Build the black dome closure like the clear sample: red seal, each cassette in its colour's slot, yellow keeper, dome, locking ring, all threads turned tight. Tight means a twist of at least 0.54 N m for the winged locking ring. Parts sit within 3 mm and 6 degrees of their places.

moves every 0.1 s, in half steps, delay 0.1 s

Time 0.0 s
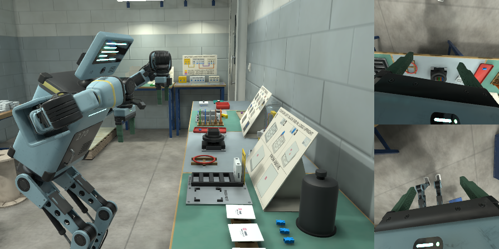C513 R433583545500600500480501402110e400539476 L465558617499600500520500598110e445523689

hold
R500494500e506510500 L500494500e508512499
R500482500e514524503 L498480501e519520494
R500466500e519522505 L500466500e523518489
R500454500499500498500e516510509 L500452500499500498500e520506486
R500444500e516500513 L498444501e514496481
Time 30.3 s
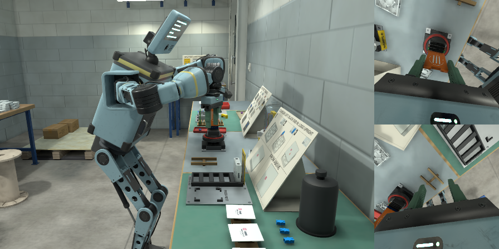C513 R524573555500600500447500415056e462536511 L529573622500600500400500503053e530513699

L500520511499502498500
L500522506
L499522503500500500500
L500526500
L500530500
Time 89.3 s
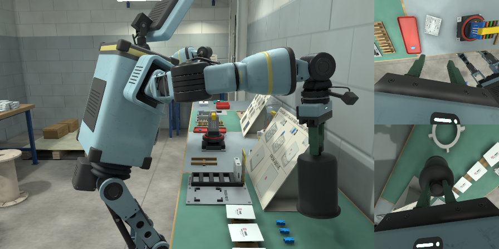C513 R582559433510599492436501423029e500512431 L521552668501600500463500407056e450516693

R415434562493498488500
R420438570493496488500e429480496
R437454585495496487500e456492498
R455470604497496488500e485498500
R471484617502496488500e513500501
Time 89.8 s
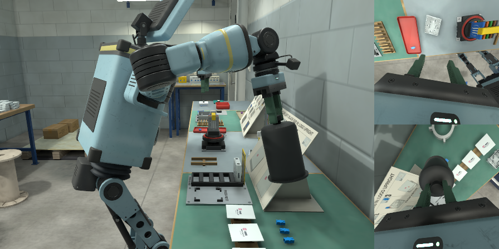C513 R562544449521597485438502422029e479504428 L521552668501600500463500407056e450516693

R478494625504496488500e538506502
R482496628506496489500e560512504
R484496629509494490500e581520509
R485494624512494491500e604540517
R487492619512494493500e626556530
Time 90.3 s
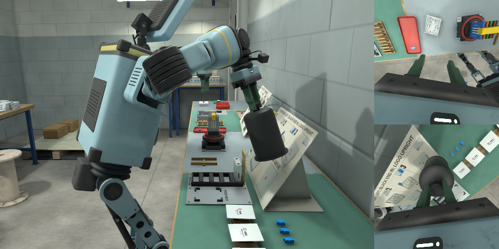C513 R553540484533594489441511420029e490507429 L521552668501600500463500407056e450516693

R489492603512496497500
R491492581511498500500
R493494563511498500500
R494494556508496499500e573534549
R493492559508496499500e560510549
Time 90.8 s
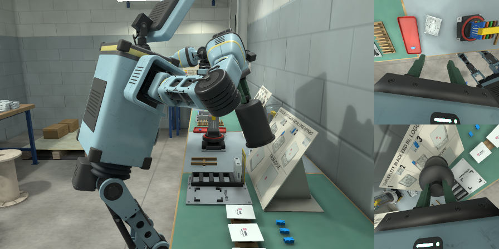C513 R550539508535594500444521420029e521523441 L521552668501600500463500407056e450516693

R490488573509496501500e564496559
R487490587510496503500e570494569
R488486599510496504500e572484583
R485486614511496506500e568470589
R481484621512494508500e553450591
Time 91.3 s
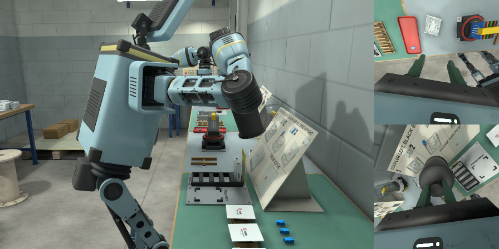C513 R547536529533594508447526420029e540522459 L521552668501600500463500407056e450516693

R477484627511494511500e541434591
R477486625509496512500e528426592
R478488625505496513500e521430597
R478490625503494514500e517444607
R478492623499496513500e516466616
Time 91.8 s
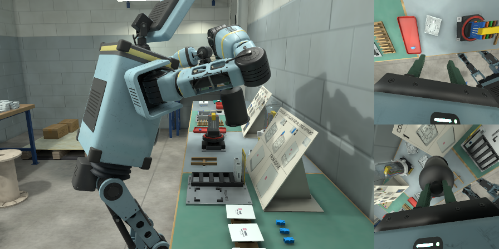C513 R542532563523596516447526419029e551506485 L521552668501600500463500407056e450516693

R478494623497496514500e508474624
R478498623493496516500e501486629
R477494621493496514500e490488631
R474494620490496513500e476484630
R477494615487496511500e460468621
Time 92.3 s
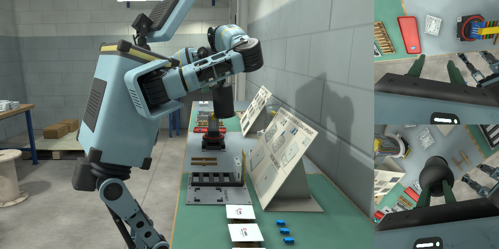C513 R536531596509599511447514416029e552498519 L521552668500600500463500407056e450516693

R480496602487496511500e455476608
R486494583493498509500
R490498556496498506500
R495502530497498503500
R500498511
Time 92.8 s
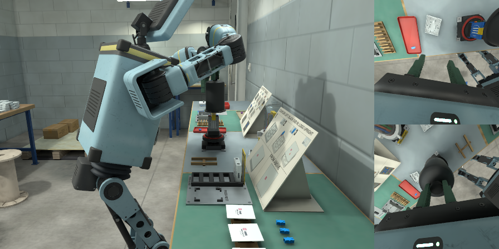C513 R530530620501600500448501415029e541494546 L521552668501600500463500407056e450516693

hold
hold
hold
R497510508
R494524513499500503500
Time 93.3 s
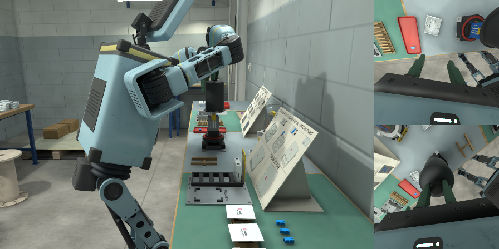C513 R530530622500600500448500414029e541494547 L521552668501600500463500407056e450516693

R496544512
R498560507
R499574503
R497578499
R497570499
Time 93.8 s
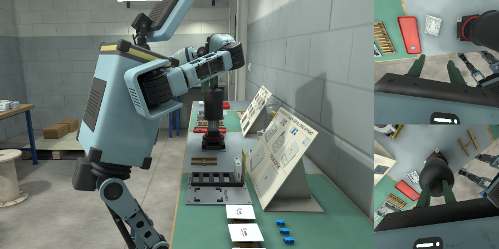C513 R530541624499600500448499414029e542501549 L521552668501600500463500407056e450516693

R500558500
R500550500
R499544498
R500536500
R500528500
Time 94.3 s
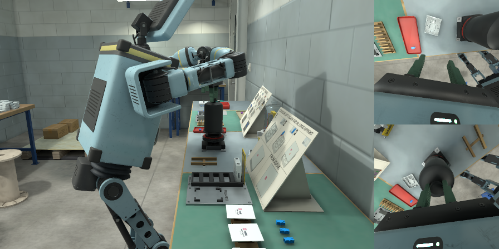C513 R529559624499600500449499414029e545509548 L521552668501600500463500407056e450516693

R500520500
R500516500
hold
hold
hold
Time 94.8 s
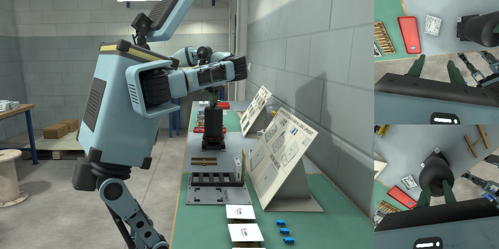C513 R529564624499600500449499414029e546512548 L521552667501600500463500407056e450516693

hold
R498508501499500498523
hold
R501506502
hold
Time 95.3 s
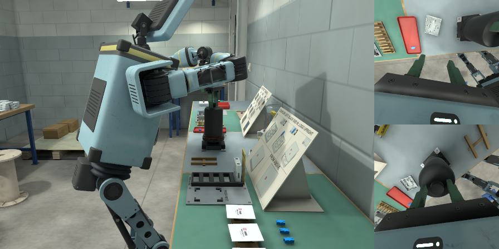C513 R529565624500600499449499414052e546512549 L521552668501600500463500407056e450516693

hold
hold
hold
R500486500
R501470497
R503452486500502500500e501468487
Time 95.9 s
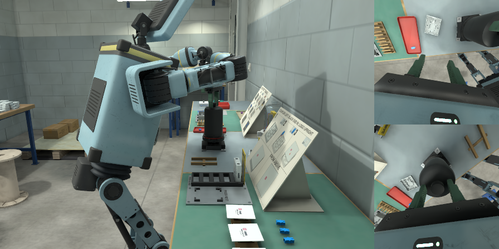C513 R529564624500600499449499414052e546512549 L521552668501600500463500407056e450516693

R506448467499502498484
R515462436499502496500
R525482406496502495500
R530500387495504493500
R531506378495504493500
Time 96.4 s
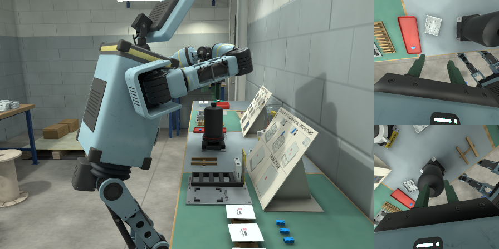C513 R533554611502600498447500415036e549505537 L521552668501600500463500407056e450516693

R530510376493504494500e522502388
R530512376493502494500e513504387
R530514376493502494500e504504386
R532516373493504494500
R530514376493504494500
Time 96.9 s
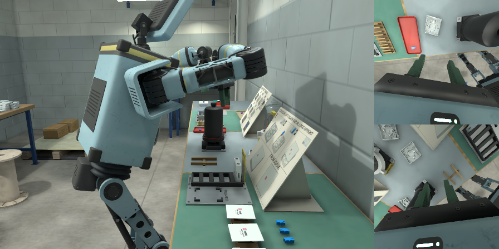C513 R541557578509599494445500417036e554506506 L521552668501600500463500407056e450516693

R530512376493504494500
R530512376493504494500
R530514376493504494500e459522381
R530514376493504494500e449522387
R529512377493502494500e439530391
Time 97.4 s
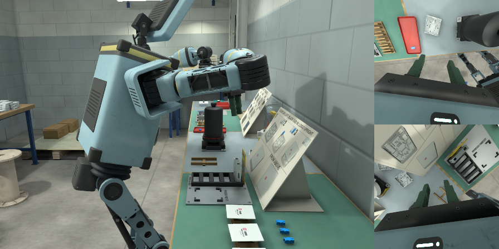C513 R549560544514598489442499419036e548512473 L521552668501600500463500407056e450516693

R529512377493504492500e431532396
R529514377493504492500
R529512379495504493500
R530512376495504493500
R530512376493504494500
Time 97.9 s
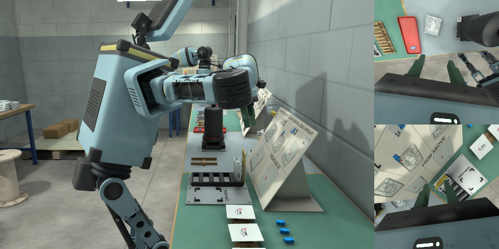C513 R557564511520597484439499421036e528521446 L521552668501600500463500407056e450516693

R529512379493504494500
R529512379494504491500e415534454
R530512376494502491500e414536461
R530514376495502493500e422528473
R530516376493504494500e431522478
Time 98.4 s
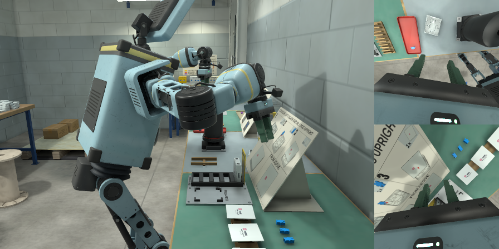C513 R566567478526594478437500423036e503530431 L521552668500600500463500407056e450517693

R528528381493504494500e440518485
R530538385494504491500e449516490
R529550389494504491500e458510493
R527560395495502493500e465506494
R525570400493502494500e480506497
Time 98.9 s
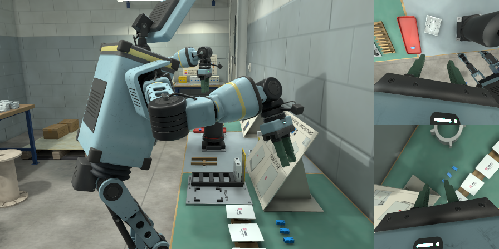C513 R573576445530591473434500425036e487535427 L521552668501600500463500407056e450517693

R524580402493504494500e487508499
R527578405495502493500e500502500
R526578408495502493500e507506502
R523572416495502493500
R520562430496502495500
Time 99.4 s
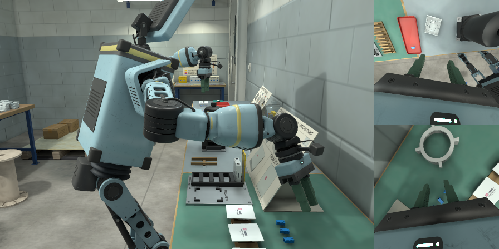C513 R579594421533589468432499426036e485536427 L521552668501600500463500407056e450516693

R515544455
R510530481499500496500
R505514496
hold
hold
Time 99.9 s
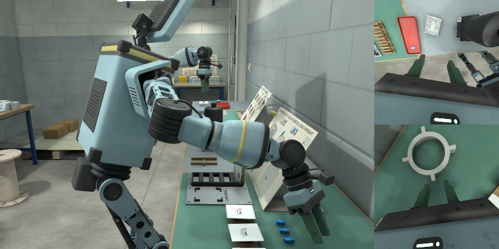C513 R582607408536587465432499427036e488536428 L521552668501600500463500407056e450517693

hold
R506510504
R509518507e514506503 Le500502500
R515528500e522506506
R517536493e533502508
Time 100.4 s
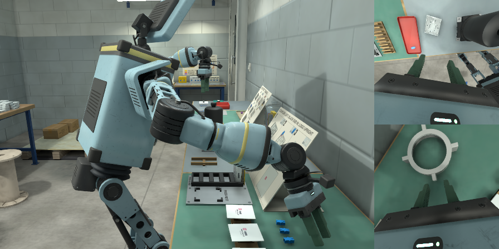C513 R584610408536587465431500427036e490537428 L521552668501600500463500407056e450517693

R515536488
R515530488
R509526490e528486506
R509516494500500500464e522486506
R503510497e514490503
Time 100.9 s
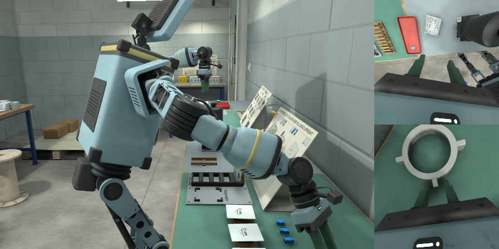C513 R587618406536587465431500427036e498535430 L521552668501600500463500407056e450517693

Re512490502
R499502498
hold
hold
hold
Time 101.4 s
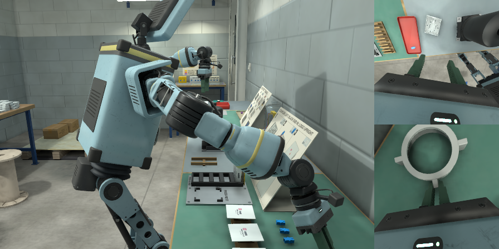C513 R588619405536587466431500427011e501534430 L521552668501600500463500407056e450516693

R500488500
R498470501500502500500
R495448509500506500500
R489434522500512500500e467502492
R474436549500526500500e467504492
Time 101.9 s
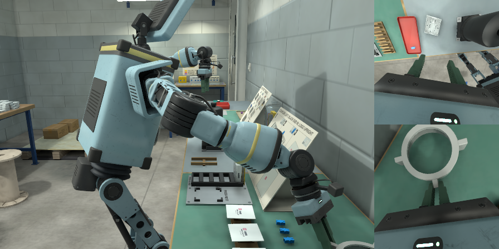C513 R587613406535587465430500429011e497533429 L521552668501600500463500407056e450516693

R460446574500542500500e479502495
R450448591500552500500e496498500
R443448600500558500500e507498502
R441446605502558499500e517500506
R442446609502560499500e533496508
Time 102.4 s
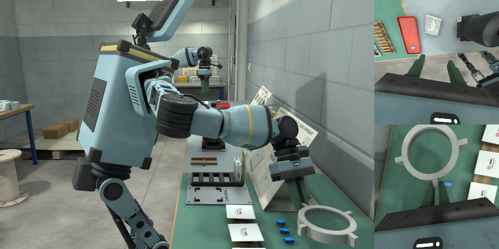C513 R574596429517587454406500466011e493534428 L521552668501600500463500407056e450517693

R443452611501560502500e548496513
R449454617501560502500
R458466622503562501500
R467474627503562501500
R471478632503562501500
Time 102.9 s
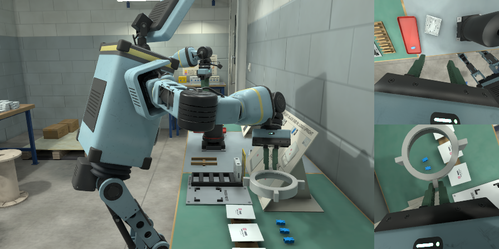C513 R561584459490588454402501522011e506531432 L521552668501600500463500407056e450517693

R471478634502562499500
R473474633499562498500
R473470633500562500500
R473468633502562499500e566466558
R475466633501562497500e558464559
